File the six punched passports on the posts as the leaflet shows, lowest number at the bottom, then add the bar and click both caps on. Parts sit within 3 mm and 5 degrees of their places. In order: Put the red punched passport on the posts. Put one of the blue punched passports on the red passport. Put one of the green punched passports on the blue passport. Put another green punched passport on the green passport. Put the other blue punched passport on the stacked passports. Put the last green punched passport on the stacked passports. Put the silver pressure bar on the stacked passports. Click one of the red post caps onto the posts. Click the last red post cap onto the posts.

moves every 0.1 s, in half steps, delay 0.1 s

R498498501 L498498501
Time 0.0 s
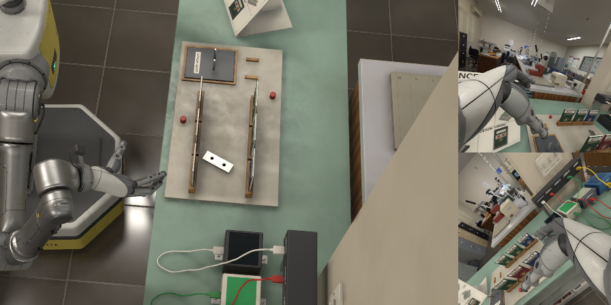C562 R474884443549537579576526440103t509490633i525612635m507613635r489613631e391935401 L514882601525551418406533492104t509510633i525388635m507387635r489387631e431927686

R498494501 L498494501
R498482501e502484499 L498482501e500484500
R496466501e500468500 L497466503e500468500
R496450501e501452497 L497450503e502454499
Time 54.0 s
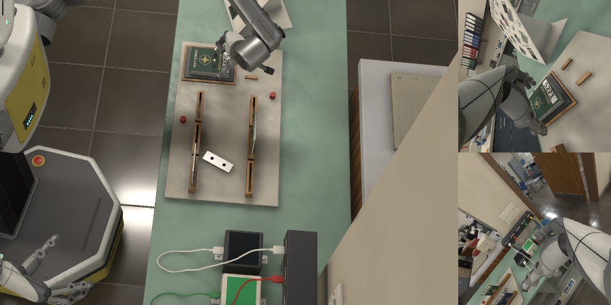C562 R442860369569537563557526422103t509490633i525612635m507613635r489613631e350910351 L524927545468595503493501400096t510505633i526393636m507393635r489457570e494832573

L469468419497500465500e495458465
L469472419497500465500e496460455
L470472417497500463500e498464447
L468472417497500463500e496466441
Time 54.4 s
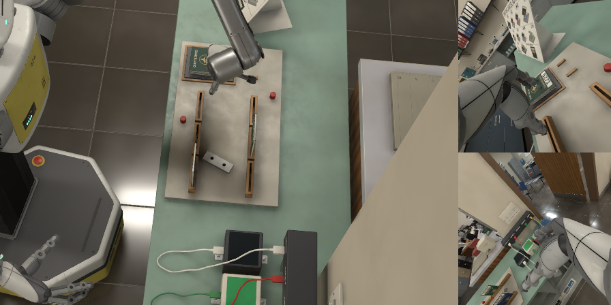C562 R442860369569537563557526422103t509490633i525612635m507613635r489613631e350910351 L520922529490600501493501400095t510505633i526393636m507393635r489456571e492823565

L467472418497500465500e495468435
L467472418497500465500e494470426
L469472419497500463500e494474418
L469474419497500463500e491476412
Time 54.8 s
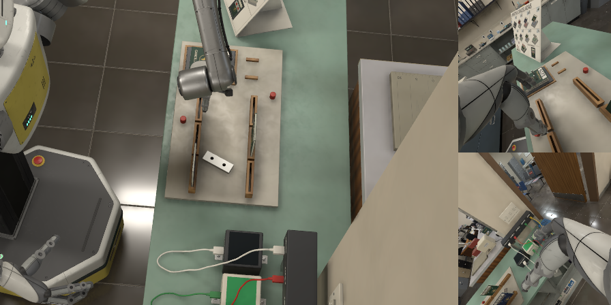C562 R442860369569537563557526422103t509490633i525612635m507613635r489613631e350910351 L515917512517599499493501400095t510505633i526393636m507393635r489456571e491816550

L468474417497500463500e485478405
L468474417497500463500e480482400
L469474419497500463500e476486398
L469480419497500463500e471490395
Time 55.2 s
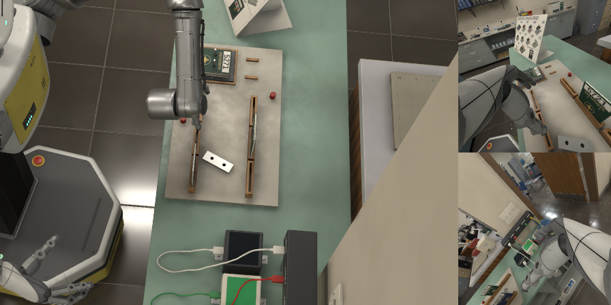C562 R442860369569537563557526422103t509490633i525612635m507613635r489613631e350910351 L509910492545589498494501400095t510505633i526393636m507393635r489456571e487812530

L471486421497500463500e467498390
L471500423497500463500e466512388
L472512427497500463500e464526388
L475528434497500465500e463542390
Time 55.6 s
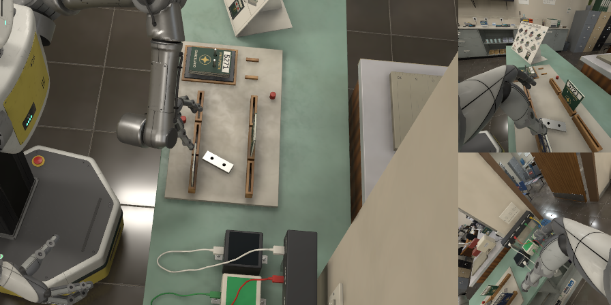C562 R442860369569537563557526422103t509490633i525612635m507613635r489613631e350910351 L504909477564576497494501400095t510505633i526393636m507393635r489456571e480814507

L478538442497502467500e466552400
L482538457498502473500e484558429
L486530472499500482500e502558460
L494516489497500492500
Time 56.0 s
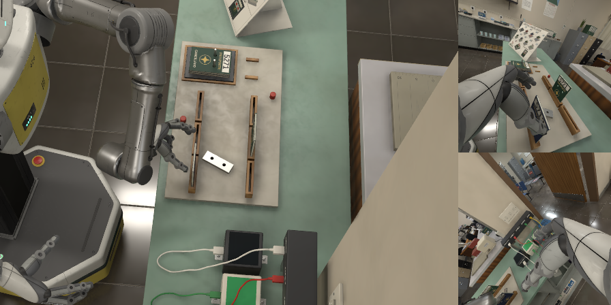C562 R442860369569537563557526422103t509490633i525612635m507613635r489613631e350910351 L501916465580560496494501400095t510505633i526393636m507393635r489456571e476825492

hold
hold
hold
L510512499500500498500
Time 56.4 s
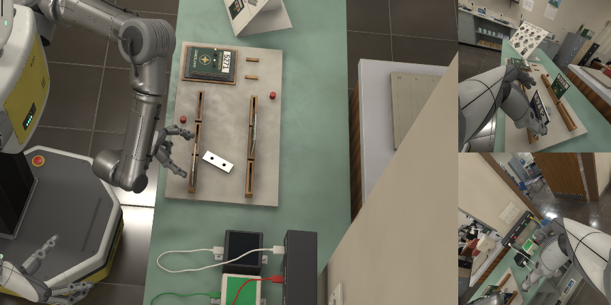C562 R442860370569537563557526422103t509490633i525612635m507613635r489613631e350910351 L501917465580559495494500400095t510505633i526393636m507393635r489456571e476826491

L522528499
L526536500
L522530501
L512518502
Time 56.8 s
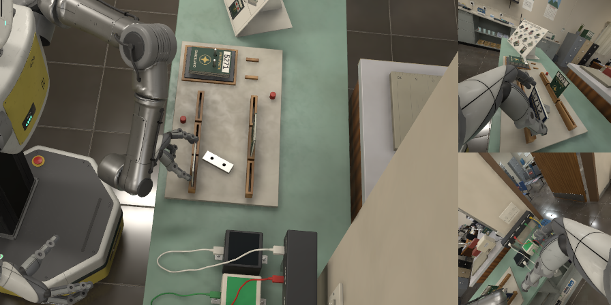C562 R442860369569537563557526422103t509490633i525612635m507613635r489613631e350910351 L506923464581559495494500400095t510505633i526393636m507393635r489456571e478832490

hold
L497498504
hold
hold
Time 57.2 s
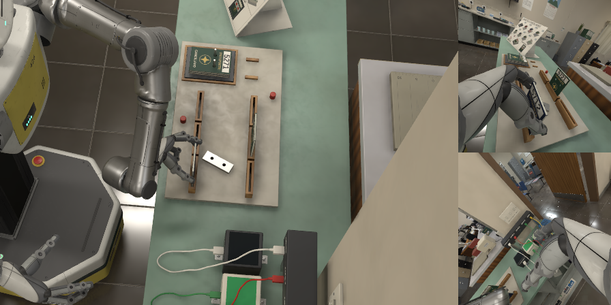C562 R442860369569537563557526422103t509490633i525612635m507613635r489613631e350910351 L506924464581559495494500400095t510505633i526393636m507393635r489456571e478832490

hold
Lt501496500i500503500m500503500
Lt501494500i500505500m500505500
Lt501494500
Lt501494500i500504500m500505500
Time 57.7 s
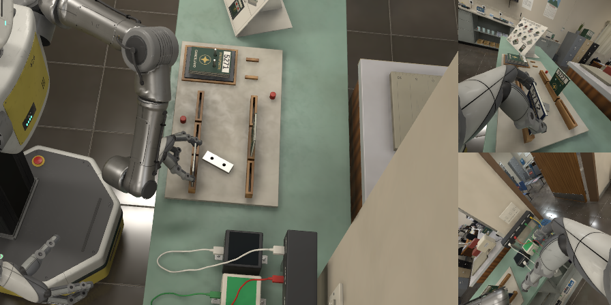C562 R442860369569537563557526422103t509490633i525612635m507613635r489613631e350910351 L506924464581559495494500400085t511499633i526399635m507398635r489456571e478832490

Lt500499500i500504500m500505500
Lt500495501i500501500m500501500
Lt500490501i500502500m500503500r500500498
Lt501484501i499503501m500504500r500500497
L498492502t501485501i499505501m500506500r500500497
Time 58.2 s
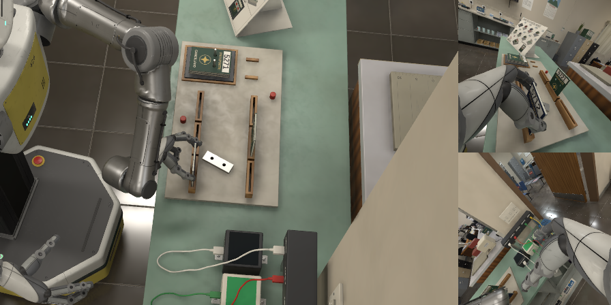C562 R442860369569537563557526422103t509490633i525612635m507613635r489613631e350910351 L506924464581559495494500400083t511498634i526399635m507398635r489456569e478832490

L497478504t500486500i499506501m500507500r500500497
L499458504t500487500r500500497
L499440504t500487500r500500497
L502432514501500506500t500486501r500499497
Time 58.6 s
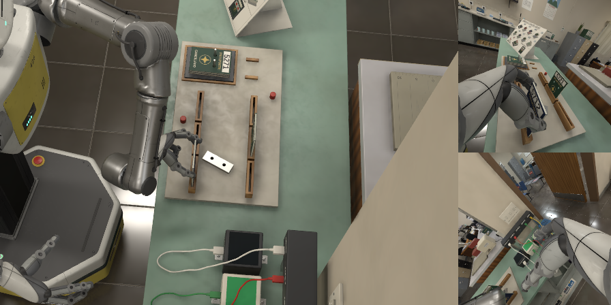C562 R442860369569537563557526422103t509490633i525612635m507613635r489613631e350910351 L506915465581559495494500400083t511498634i525399636m507398635r489456565e477827493

L507434533501500520500t500486501r500499497
L513442552501500533500t500486501r500499497
L517454563503500537500t500486500i500506501r500499497
L519472567503500537500t500486500
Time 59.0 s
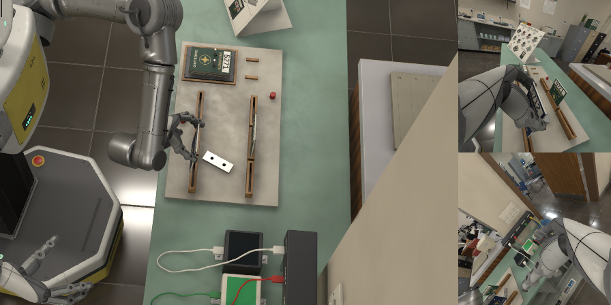C562 R442860369569537563557526422103t509490633i525612635m507613635r489613631e350910351 L508906473568573496493500400083t511498634i525399636m507398635r489455562e482815510

L520488572503498537500t500486500r500499499
L521502576503498537500t500486500r500499499
L521514580503500537500t500486500
L523520582503500537500t500486500
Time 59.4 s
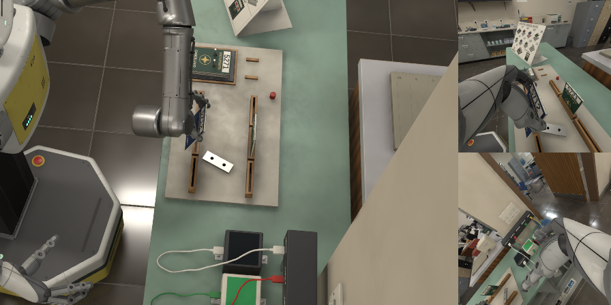C562 R442860369569537563557526422103t509490633i525612635m507613635r489613631e350910351 L512907490543590497493500400083t511498634i526399636m507398635r489454560e488813530

L521522582502500539500t499486500
L521522582502500539500t499486500
L523522580503500537500t499486500
L523524580503498537500t499486500e510524572
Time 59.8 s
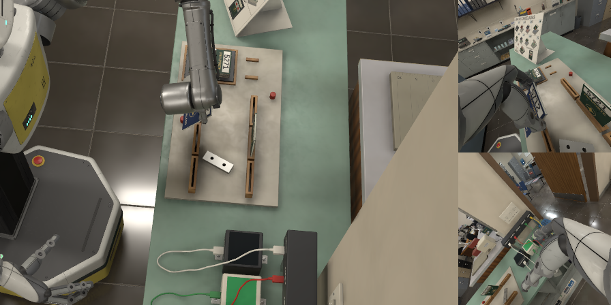C562 R442860369569537563557526422103t509490633i525612635m507613635r489613631e350910351 L516912507517598499493500400083t511498634i526399636m507398635r489454560e492818549

L522524582503500537500t499486500m499507500e507526566
L521524582503500537500t499486500e507532562
L521524582501500536500t499486500e506534557
L522524582501500536500t499486500e505534549
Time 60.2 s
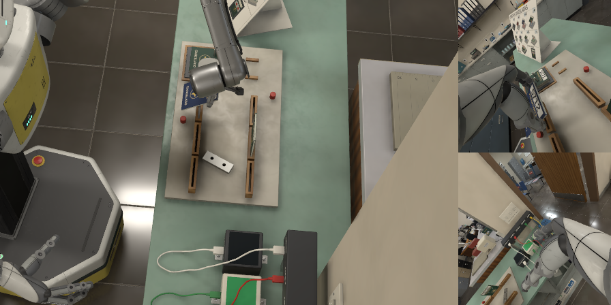C562 R442860369569537563557526422103t509490633i525612635m507613635r489613631e350910351 L519917521494600501493500400083t511498634i526399636m507398635r489454560e493824563

L522526582503500537500t499486500e506536539
L521526580503500537500t499486500
L521528580503500537500t499486500
L523526580503500537500t499486500
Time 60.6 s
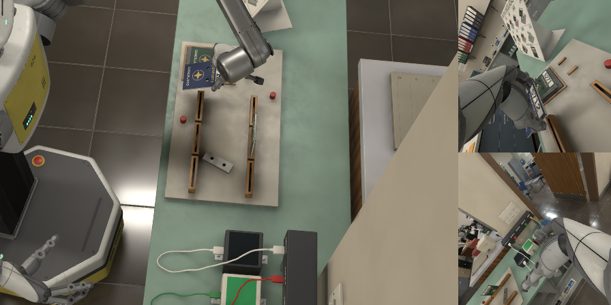C562 R442860369569537563557526422103t509490633i525612635m507613635r489613631e350910351 L524923539464593502494500400083t511498634i526399636m507398635r489454560e494831571

L522526582503500535500t499486500
L521528580503500535500t499486500
L517528575503500533500t499486500
L513530561502502529500t499486500
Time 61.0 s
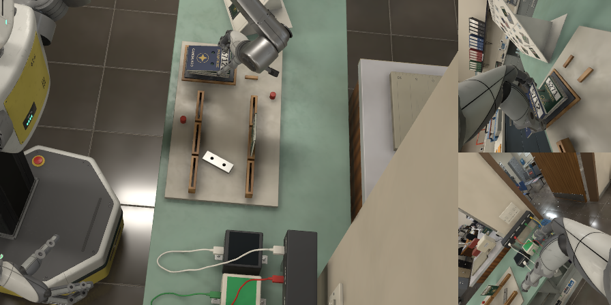C562 R442860369569537563557526422103t509490633i525612635m507613635r489613631e350910351 L527928555442581504494500400083t511498634i526399636m507398635r489454560e496841573

L508532542501502518500t498486500
L503526523t498486500
Lt498486500
L498502502500500500500t498486500
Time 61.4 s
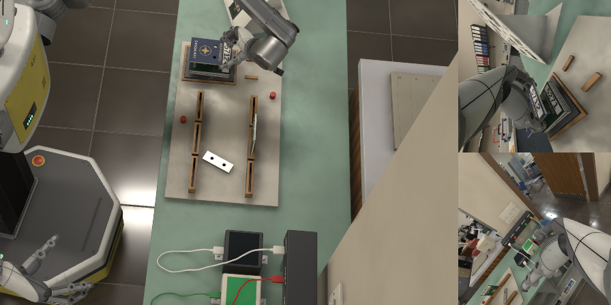C562 R442860369569537563557526422103t509490633i525612635m507613635r489613631e350910351 L528933559437578504493500400083t511498634i526399636m507398635r489454560e498847573

Lt498486500m500507500
L500500502t498486500
Lt498486500
L500500502501502496500t498486500i500505500
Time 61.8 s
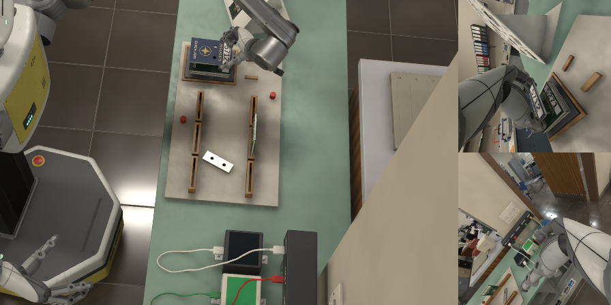C562 R442860369569537563557526422103t509490633i525612635m507613635r489613631e350910351 L528933559437577504494500400083t511498634i526399636m507398635r489454560e498847573

L498504502499502492500t498486500
L498510502497502492500t498486500
L497516504t498486500
L497520504499500494500t498486500
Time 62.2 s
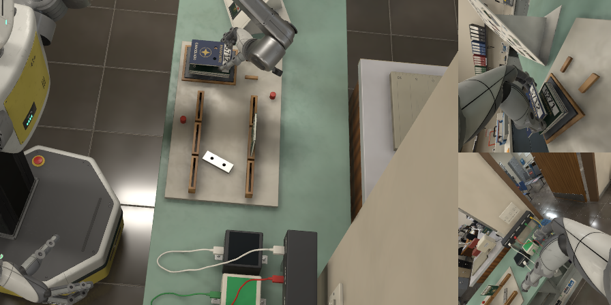C562 R442860369569537563557526422103t509490633i525612635m507613635r489613631e350910351 L528936559441580504492499400083t511498634i526400635m507398635r489454560e497847574

L498518502499500490500t498486500
L498512502500500486500t498486500
L496508501498500486500t498486500
L496506501498500488500t497486500e497490504
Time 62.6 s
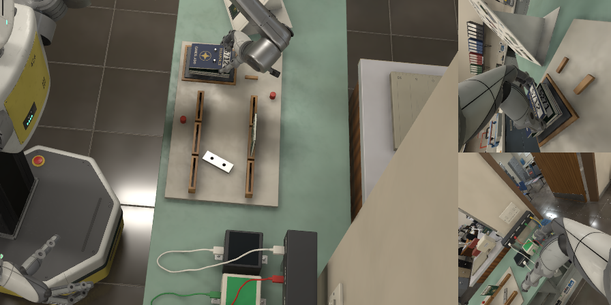C562 R442860369569537563557526422103t509490633i525612635m507613635r489613631e350910351 L528939559448585504492500400083t511498634i526400635m507398635r489454560e497846576

Lt497486500
Lt497486500
Lt497486500
Lt497486500
Lt499493500i500502500m500503500
L500496502t500499500i500500501m500501500
L500494502t500501500i500499500m500499500
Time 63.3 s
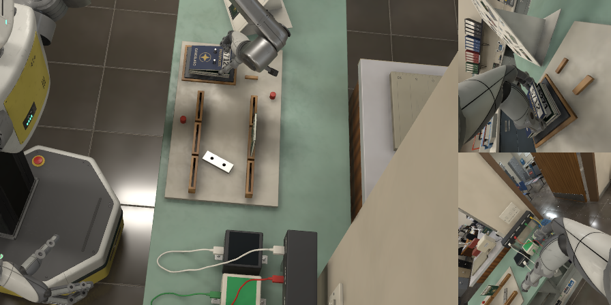C562 R442860369569537563557526422103t509490633i525612635m507613635r489613631e350910351 L528939559450586504492500400083t511498634i526399635m507398635r489454560e496845576

hold
L498494502t500501500i500499500m500499500
L498492502m500498500
L498482502t499505500i500495500m500495500r500500501
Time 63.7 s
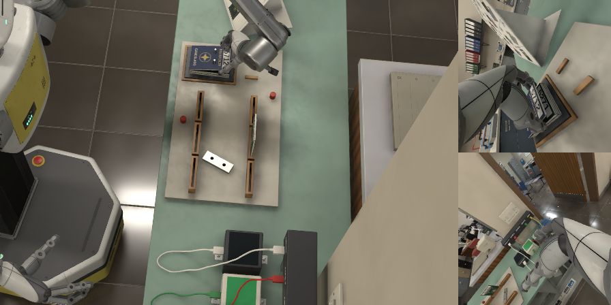C562 R442860369569537563557526422103t509490633i525612635m507613635r489613631e350910351 L528938559450586504492500400087t510500633i526397636m507396635r489454560e496844576

L498468502t499506500m500495500r500502505
L499462490501500492500t499504500m500497500r500503507
L502470470499500480500m500501500r500503507
L505478450498500469500m500501500r500501506
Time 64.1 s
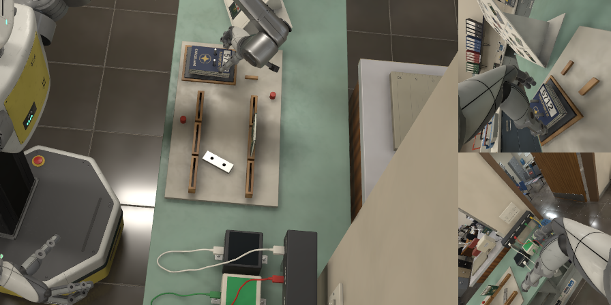C562 R442860370569537563557526422103t509490633i525612635m507613635r489613631e350910351 L529932558453588504492500400097t509505633i526393635m507392636r489456566e495839577

L506482444497498465500r500500504
L506484442497498463500
L504484442497500463500r500500501
L504484442498500461500r500500501
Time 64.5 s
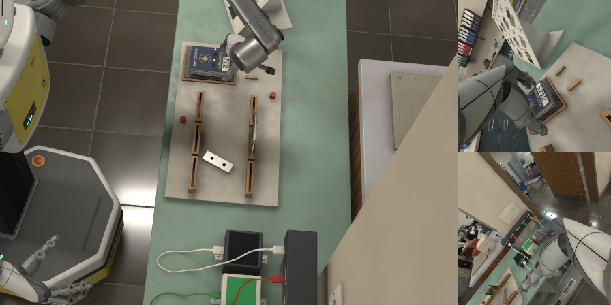C562 R442860369569537563557526422103t509490633i525612635m507613635r489613631e350910351 L531929544480598502493500400096t509505633i526393635m507393635r489457571e494834574

L504484442498500461500
L504484442497500463500e501476464
L506486442497500463500e502478460
L506486444497498463500e502480456
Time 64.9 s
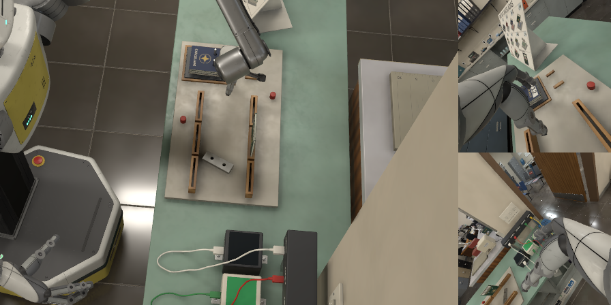C562 R442860369569537563557526422103t509490633i525612635m507613635r489613631e350910351 L534926532507600500493501400096t509505634i526393635m507393635r489457571e494829567

L504486444497498463500
L504486444495500463500
L504486442497500463500
L506486444497500463500
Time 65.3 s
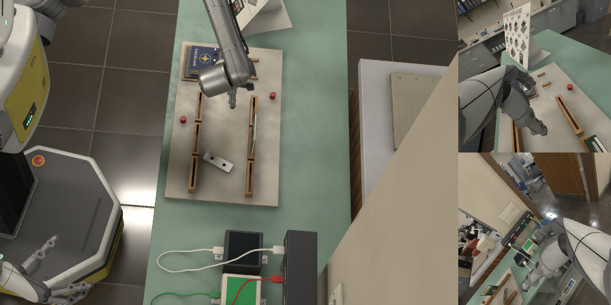C562 R442860369569537563557526422103t509490633i525612635m507613635r489613631e350910351 L536924521529596498493500400096t509505633i526393635m507393635r489457571e495826557

L506488442497500463500
L506488442498500461500
L504488442498500461500
L504490444498500461500
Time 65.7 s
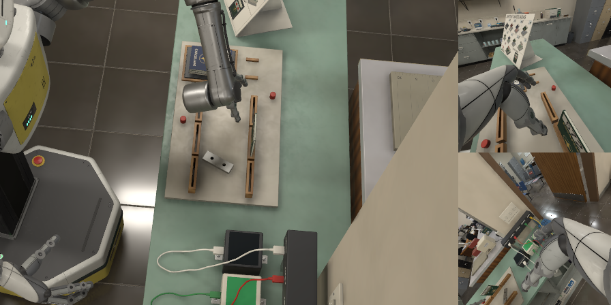C562 R442860369569537563557526422103t509490633i525612635m507613635r489613631e350910351 L539921508554584497494500400096t509505633i526393635m507393635r489457571e495825544

L506490444497500463500
L506490444497500463500
L508490447497500465500
L505490454498500469500
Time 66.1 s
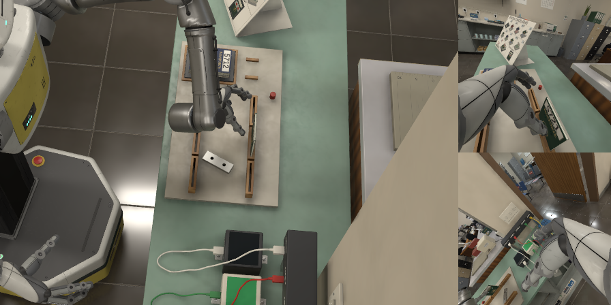C562 R442860369569537563557526422103t509490633i525612635m507613635r489613631e350910351 L541918496574568495494500400096t509505633i526393635m507393635r489457571e494828529

L503494466497500477500
L501496482498500486500
L501498496
hold
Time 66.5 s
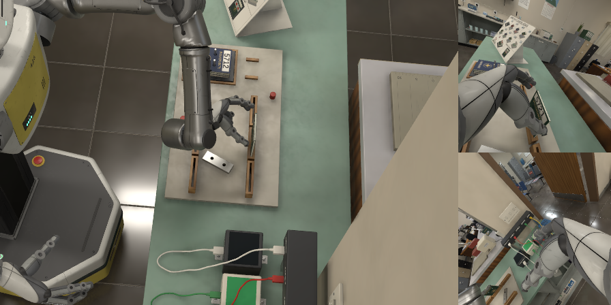C562 R442860369569537563557526422103t509490633i525612635m507613635r489613631e350910351 L542917490582557495494500400096t509505633i526393635m507393635r489457571e494830523

hold
L498498502
L504506503500500498500
L516520502
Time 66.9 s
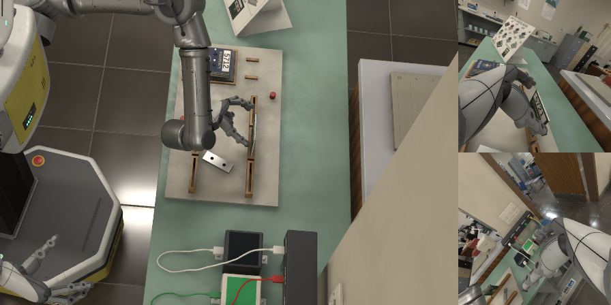C562 R442860369569537563557526422103t509490633i525612635m507613635r489613631e350910351 L543917490583556495494500400096t509505633i526393635m507393635r489457571e494830523

L524532503
L524534501
L518524501
hold
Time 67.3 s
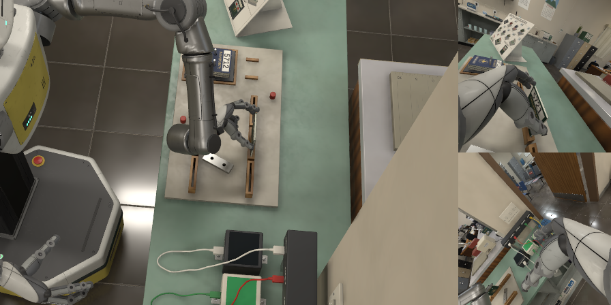C562 R442860369569537563557526422103t509490633i525612635m507613635r489613631e350910351 L547923490583556495494500400096t509505633i526393635m507393635r489457571e495836521

L498500502
hold
hold
Lt501496500i500504500m500503500
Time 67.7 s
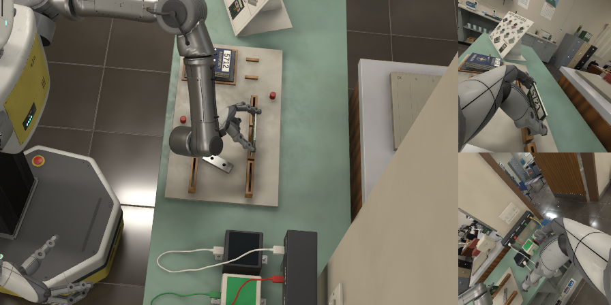C562 R442860369569537563557526422103t509490633i525612635m507613635r489613631e350910351 L548924489583556495494500400096t509505633i526393635m507393635r489457571e495837521

Lt501494500i500505500m500505500
Li500505500
Lt501494500i500505500m500505500
Lt500497500i500505500m500505500
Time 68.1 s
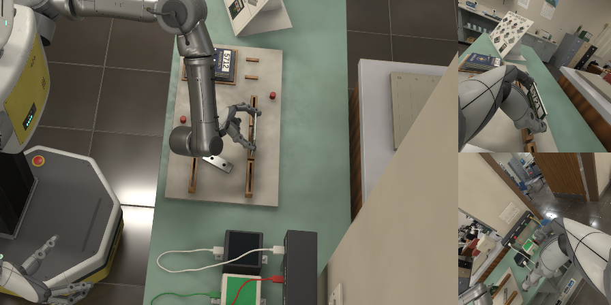C562 R442860369569537563557526422103t509490633i525612635m507613635r489613631e350910351 L548924489583556495494500400085t510500633i526400635m507398635r489457571e495837521

Li500501500m499500500
Lt500493501i500501500m500501500r500500499
Lt501487501i499503501m500503500r500500497
Lt501485501i499506501m500506500
Lt500486501m500507500r500500497
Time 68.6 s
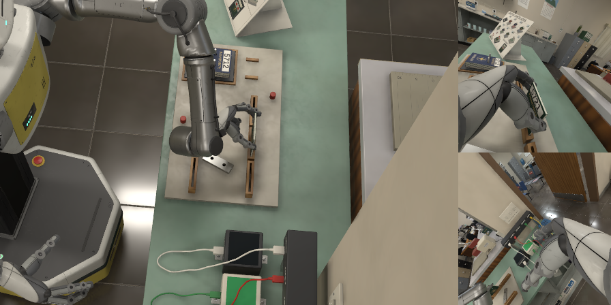C562 R442860369569537563557526422103t509490633i525612635m507613635r489613631e350910351 L548924489583556495494500400083t511498634i525399636m507398635r489457569e495837521

L499492504t500487501i500507501r500500497
L499478504t500487501r500500497
L497458504t500486500r500500497
L497440504t500486500r500499497
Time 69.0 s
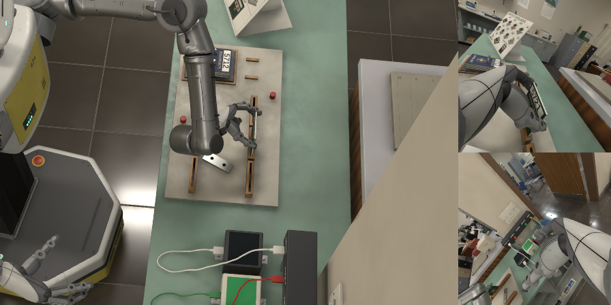C562 R442860369569537563557526422103t509490633i525612635m507613635r489613631e350910351 L548920490583556495494500400083t511498634i526400636m507399636r489457565e495833522

L497434510501498506500t500485500r500499497
L495436521501498520500t500486500r500499497
L493444533501500533500t500486500r500499498
L494454544503500537500t500486500r500499498e491454563
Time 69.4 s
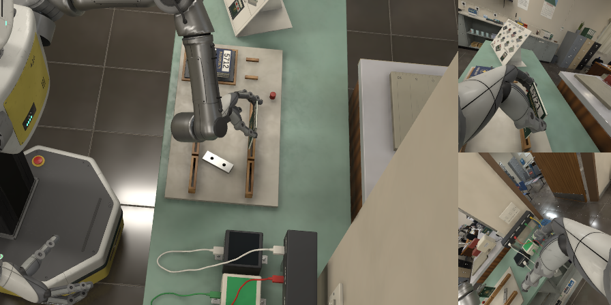C562 R442860369569537563557526422103t509490633i525612635m507613635r489613631e350910351 L547907494573568496494500400083t511498634i526400636m507399636r489455561e493823531

L491468547503500537500t500486500r500498499
L489484549501500536500t500486500i499506500
L488498555501500538500t500486500
L487512559502500539500t500486501
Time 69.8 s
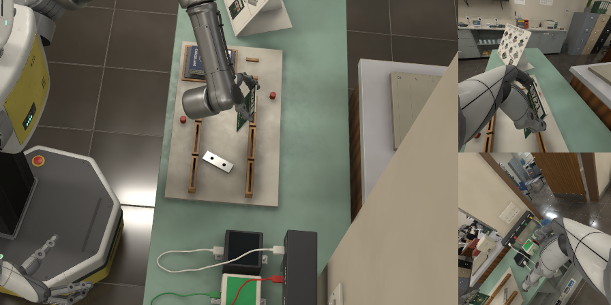C562 R442860369569537563557526422103t509490633i525612635m507613635r489613631e350910351 L544905503555583497494500400082t511498633i526401635m507399636r489453561e492818545

L487518561502500539500t500486501
L487522563503500537500t500486501
L487524563503500537500t500486501
L487524563502500539500t499486501
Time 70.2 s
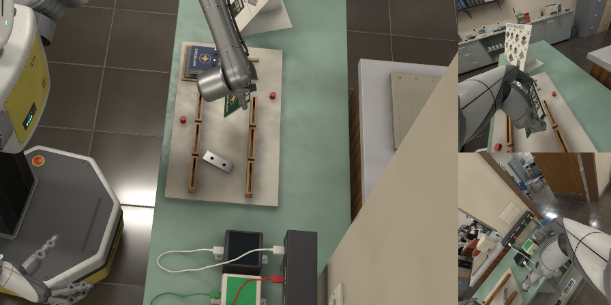C562 R442860369569537563557526422103t509490633i525612635m507613635r489613631e350910351 L540911517528596499494501400082t511498634i525401635m507399636r489453561e493820556

L487522561501500538500t499486500
L487524561501500536500t499486500
L487524563503500537500t499486500i500505501
L487526563503500537500t499486500
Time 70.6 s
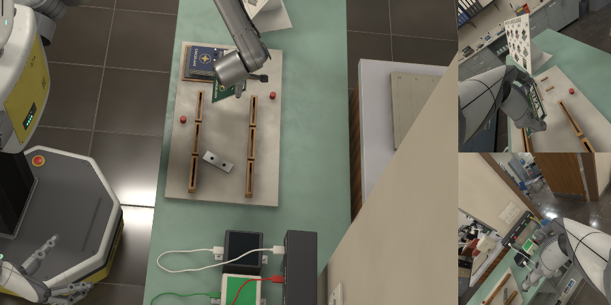C562 R442860369569537563557526422103t509490633i525612635m507613635r489613631e350910351 L537915528505600500494501400082t511498634i525401635m507398636r489453561e493825566

L487526561502500539500t499486501
L487526561502500539500t499486500
L487526561503500537500t499486500
L487526561501500536500t499486500e506528513
